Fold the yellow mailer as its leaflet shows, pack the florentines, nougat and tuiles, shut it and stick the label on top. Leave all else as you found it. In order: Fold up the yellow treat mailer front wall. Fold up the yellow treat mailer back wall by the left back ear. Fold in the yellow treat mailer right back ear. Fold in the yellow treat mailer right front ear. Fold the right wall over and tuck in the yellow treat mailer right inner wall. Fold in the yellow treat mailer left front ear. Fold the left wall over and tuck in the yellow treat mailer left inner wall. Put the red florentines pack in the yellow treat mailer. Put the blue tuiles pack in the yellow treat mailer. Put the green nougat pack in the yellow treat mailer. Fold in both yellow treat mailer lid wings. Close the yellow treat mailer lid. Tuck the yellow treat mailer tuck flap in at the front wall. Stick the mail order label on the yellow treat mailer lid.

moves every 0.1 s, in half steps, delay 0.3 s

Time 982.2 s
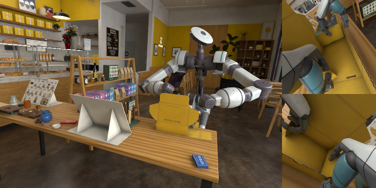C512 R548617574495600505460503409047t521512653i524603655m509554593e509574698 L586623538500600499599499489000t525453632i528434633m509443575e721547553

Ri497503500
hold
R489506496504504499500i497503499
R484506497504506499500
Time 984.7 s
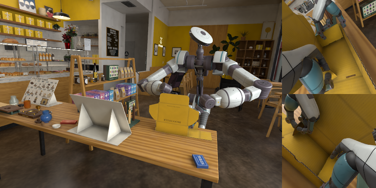C512 R546616568490599503480501402064t521500653i521615654m509554593e507571696 L586623538501600499599499489000t525453632i528434633m509443575e721547553

R491506497501512496500
R491506495503510497500t500502500
R493506495
Ri499499500
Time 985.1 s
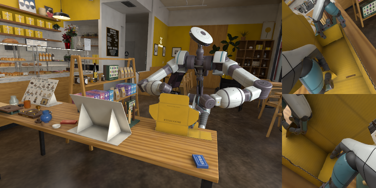C512 R544617569495600505469503405064t521501653i522615654m509554593e508572695 L586623538501600499599499489000t525453632i528434633m509443575e721547553

R495506496502502501500
Ri498499500
hold
Ri498498501
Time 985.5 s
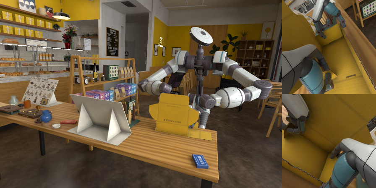C512 R544617569496600506466504406063t522501653i522615654m509554593e508572695 L586623538501600499599499489000t525453632i528434633m509443575e721547553

R493508495i498498501
R491510497
R491514497i498499500
R488516498t499502501i498502500
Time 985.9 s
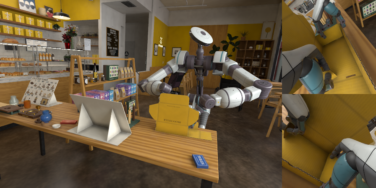C512 R544617569496600506466504406063t522501653i522615655m509554593e508572695 L586623538501600499599499489000t525453632i528434633m509443575e721547553

R490518499504502501500t500505501i500499500m500500499
R491518497503502503500t500509500i500495500m500499496
R491518495t500513500i500490500
R492518497m500500496
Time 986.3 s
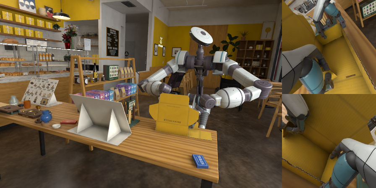C512 R543618569496600506466504406063t521501653i522615656m509554593e508572696 L586623538501600499599499489000t525453632i528434633m509443575e721547553

Rt500510501i499494501m500500496
Rt500511501i499495501m500500496
R493514495m500500496
Rm500500496 L507546498
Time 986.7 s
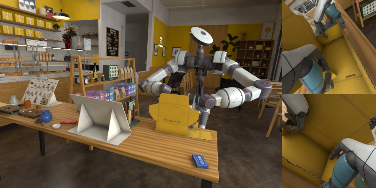C512 R543619569495600506466504406057t522505653i524609656m509554589e509573696 L586623538501600499599499489000t525453632i528434633m509443575e721547553

hold
Rm500500496
hold
Rm500500496
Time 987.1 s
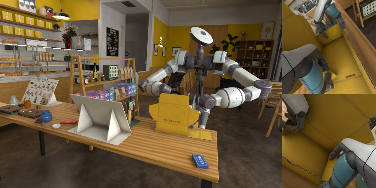C512 R543619569495600506466504406056t522505653i524608656m509554584e509573696 L586623538501600499599499489000t525453632i528434633m509443575e721547553

hold
Rm500501498
R494514494
R494518494m500501499
